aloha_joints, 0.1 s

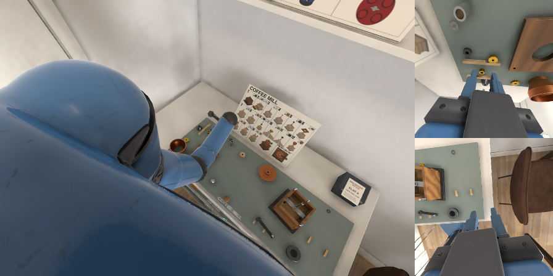R joints 40 -5 124 11 -108 -41, 366 -403 224, 25 2 -97, 9 -100 0, 32. L joints 13 19 66 -23 -77 -108, 545 409 84, 5 40 -92, -99 15 1, 32. Torso joints 779. Base. Camera 82 47 932, 40 37 -84, 67 -74 0
[0.228, 0.329, 1.156, -0.393, -1.353, -1.887, 0.34, 0.698, -0.092, 2.168, 0.189, -1.886, -0.708, 0.34, 0.779, 0.000, 0.000, 0.000]

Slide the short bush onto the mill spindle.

[0.315, 0.364, 1.042, -0.414, -1.181, -2.011, 0.34, 0.698, -0.092, 2.168, 0.189, -1.886, -0.709, 0.34, 0.779, 0.000, 0.000, 0.000]
